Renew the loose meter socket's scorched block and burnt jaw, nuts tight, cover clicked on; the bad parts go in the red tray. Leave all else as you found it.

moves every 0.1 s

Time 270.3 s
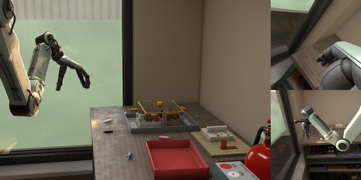C514 R422592648500600500587500550115t519487648i527625649m505626650r484626645e391592565

hold
Rm500498500
Ri497500500m500477498r500488501
Ri495500500m501448482r500451492
Ri493500499m502436455r502430465
Rm502454450r503441438
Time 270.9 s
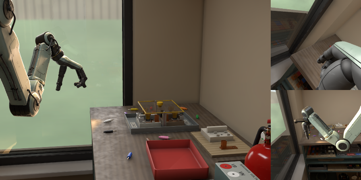C514 R422592648500600500587500550092t519487648i522623649m506572630r483576635e391592565

Rm502480465r504473445
hold
Rm500498492r500500491
Rm500500494
B502500496
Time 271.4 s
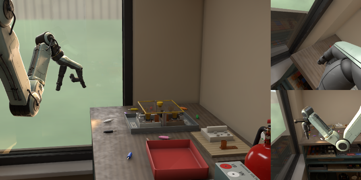C514 R422592648500600500587500550080t520487647i520621650m508552591r487549580e391592565

B505500485
B510500471
R503501500 B515499458
B518499449
R502500499 B520499446
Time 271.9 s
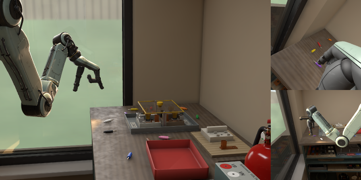C514 R444592643500600500592500539081t520487647i520621650m508553590r487549580e403592565

B520499447
B518499451
B515499459
B511500471
B505500485
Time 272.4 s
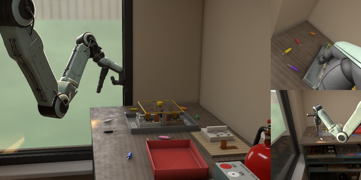C514 R475592632500600500597500523081t520487647i520621650m508553590r487549580e420592562

R498499501
R497499501
hold
hold
R503500499500499500500i500501500
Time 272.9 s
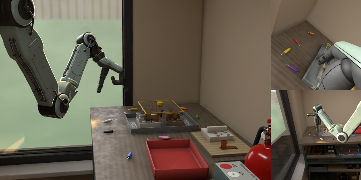C514 R475592632500600500597500523081t520487647i520621650m508553590r487549580e420592562

R510499496500496500500t500503501i500497500
R521498492500492500500t500507501i500494500
R535498486500487500500t500510501i500491500
R545498482500484500500t500511500i500490500
R550497481500482500500t500510500i500490500
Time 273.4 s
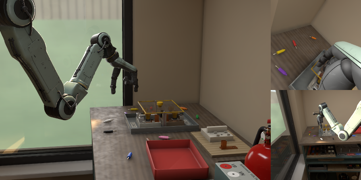C514 R489591626500600499591500540065t520498649i520611650m508553590r487549580e428592558

R552496480501481500500t500510500i500490500
R552496480501481500500t500511500i500490500
R552496480500481499500t500511500i500489500
R550497481500481499500t500511500i500489500
R547497482501483500500t500510500i500489500
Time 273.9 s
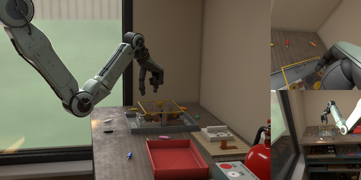C514 R519589615500600499568501573038t520515649i520592650m508553590r487549580e446587552

R537498485501487500500t500510500i500495500
R526500489500490499500t500499500i500499500
R515506494500494499500t501509499i501489498m500500498r500500498
R506511498t499500500i500498500m500500499r500499500
R501509500t499504500i499500500m500500501r500500501
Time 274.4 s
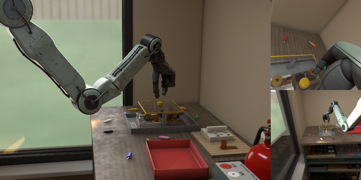C514 R530592610500600500558501581026t520524649i520584650m508552588r487548579e455583549

Rt500506499i500497499m500500501r500500501
Rt501519496i502482496m500500497r500500497
Rt501500500i499501500m499500500r500500499
R499501500t500495501i499508501m500500501r500500501
R497507501i498512502r500500502
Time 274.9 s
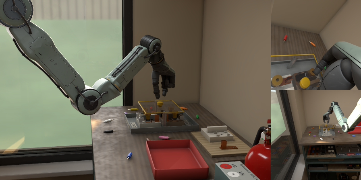C514 R530593611500600500558500581022t520528648i520584649m508552589r487548579e454583549

R495514501
R496518501
R499518500
R500517499
R500513500
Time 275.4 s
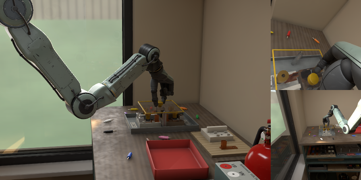C514 R528602611500600499558501581025t520526648i520587650m508552589r487548580e450587547

R500506500
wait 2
Rt500504500i500497500
Rt500505500i500496500
Rt500505500
Rt500504500i501496500
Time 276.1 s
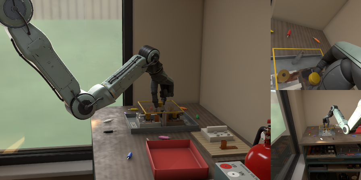C514 R528603611500600500558500581019t520530648i520584650m508552589r487548580e449587546

Rt500503500i501496500
Rt499503500i500496500
Rt499503500i499501500
Rt500503500
Rt500503500i500501500
Rt500503500
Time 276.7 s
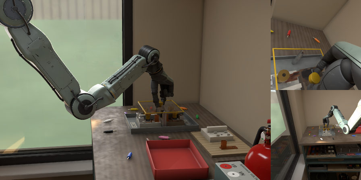C514 R528603611500600500558500581012t519537648i520582650m508552590r487548580e449587546

Rt500503500
Rt500503500
Rt501505499i501493499r500500499
Rt502521493i503477494m500500497r500500497
Rt504535485i506464486m500500496r500500496
Rt505540481i507461482r500500496
R500496500t505540481i507460482m500500496r500500496
R499488501m500500496r500500497
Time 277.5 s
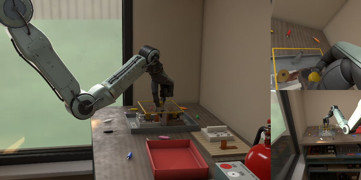C514 R529603611500600500559500581007t520540648i522579650m508553586r487548575e449587546

R499481501m500500496r500500497
R500477500m500500496r500501497
R500486499
R500494500m500500496r500501497
R500499500
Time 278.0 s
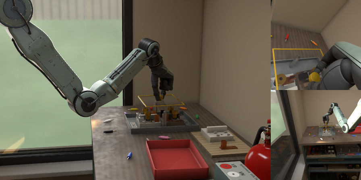C514 R528595611500600500558500581007t519540648i520579650m508553579r487549570e452585548

hold
Rm500501498r500501498
hold
R500499500t505537483i507462484r499502499
R497492502t504531487i506468488
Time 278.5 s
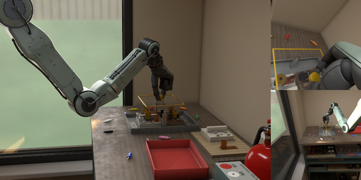C514 R528595611500600500558500581007t519540648i520579650m508554576r487551567e452585548

R492486505t504527490i505472490
R483491510t503524491i502474491
R474500515t505522493i499476492
R464507522t506521493i502478493
R457510527t505520493i503479494
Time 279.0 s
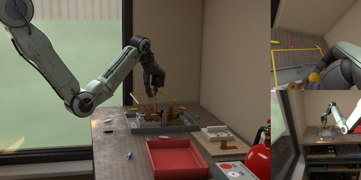C514 R519593616500600500559500581008t519539648i520579650m508554576r486552568e447587551

R453511529501500500500t504520493i503480494
R452511529t503519494i503481495
R452512528t502518494
R453512528
R452512529i503481494
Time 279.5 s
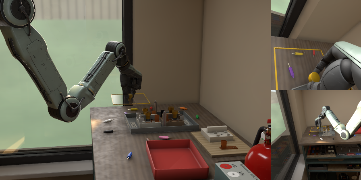C514 R491600634501600500559499581008t521539648i520580650m508554576r486552568e431593553

R452511529501500501500
R452511529
R454511528
R460511524
R468512519
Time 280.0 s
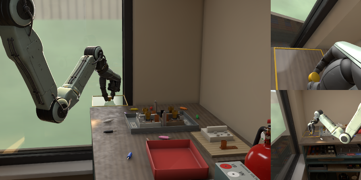C514 R466606649500600501559499581008t521539648i520580650m508554576r486552568e420595556

R479519512
R489526506
R495529503
R499527501
R500522499t501517495i503482495
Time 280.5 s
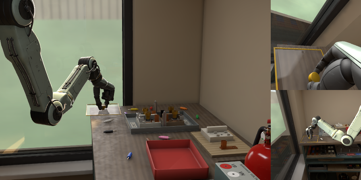C514 R459620653500600501559500581008t521539648i520580650m508554576r486552568e415597552

R500515499
R500507499
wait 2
R500501500
Rt501513496i502486496
Rt500505499i500495499
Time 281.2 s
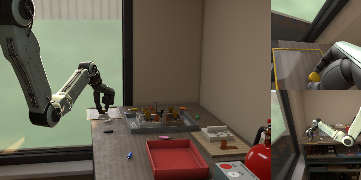C514 R459624653500600501559499581009t520538649i521580650m508554576r486552568e415597551

Rt500499500i500501500
hold
Rt500499500
Rt500499500i500501500
R500501500t501497500i500503500
Rt500492500i499505500m500499504r500499503
Rt500491500i499505500m500498508r500499506
Rt500491500i499505500m500498509r500499506
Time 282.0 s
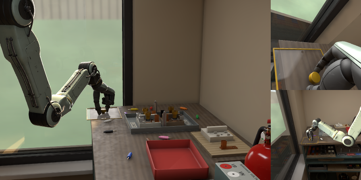C514 R459624653500600501559499581020t520530648i520586650m508552582r486551572e415597551

R500498500t500494500i499504500m500500507r501499506
R500488500m500501506r501499505
R500478500t500501500i500497500r501498505
R500479500t500507499i501493499r500499503
R501485500t500501500i500499500m500500501r500499502
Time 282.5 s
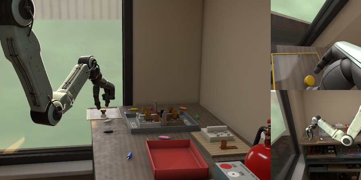C514 R459617653500600501559499581022t520528648i520586650m508552589r487549579e416596553

R506489498500503500500t500501500i500498500
R512490496500506500500t500503500i500495500r500500499
R524491491500513501500t500499500i500499500r499500500
R536491486500519500500t500502500i500497500r499500500
R545489483499524500500t500498500i500501500r500500501
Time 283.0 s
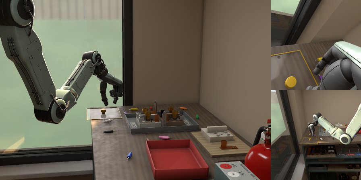C514 R470612649499600502573499569019t520529648i520583650m508552589r486548579e419595555

R551487481499528500500
R554486480499529500500
R554486480499529499500
R554486480499530499500
R554486479499530499500
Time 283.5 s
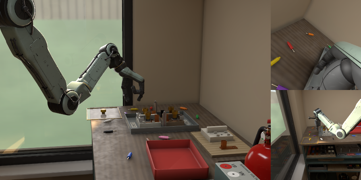C514 R498605638499600501598501521020t520528648i520583650m508552589r487548580e430589563

R554486479499529499500
R554486480499529499500
R555486480499530499500
R554486480500529499500
R548488482500526499500
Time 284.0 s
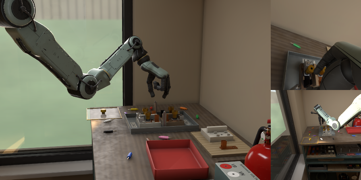C514 R531596626500600501592501461020t520528648i520583650m508552589r487548580e447575573

R541491484499522499500
R529503488499516499500
R519516493500511499500
R509523497
R503522499
